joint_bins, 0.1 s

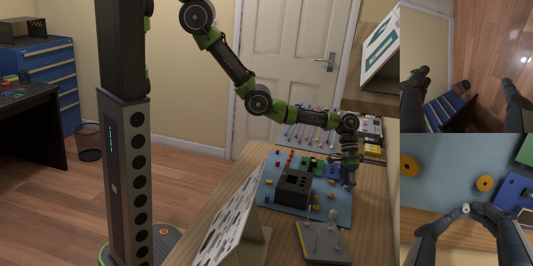R joints 44 33 51 -37 -76 -88, 476 -682 876, 12 -3 -99, 61 79 5, 19, tips 0 -18 146, 12 18 147, -12 18 147. L joints 81 -1 88 0 -83 -46, 217 647 822, 54 41 -74, -62 -40 -67, 126, tips 0 75 145, 12 -74 147, -12 -74 147. Torso joints 727. Base. Camera -723 -1295 1620, 56 72 -41, 80 -60 3

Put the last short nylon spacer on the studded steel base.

128 128 128 128 128 128 19 128 128 128 128 127 128 128 127 128 128 128 128 128 128 128 255 128 128 128 128 128 128 128 128 128 128 128 128 128
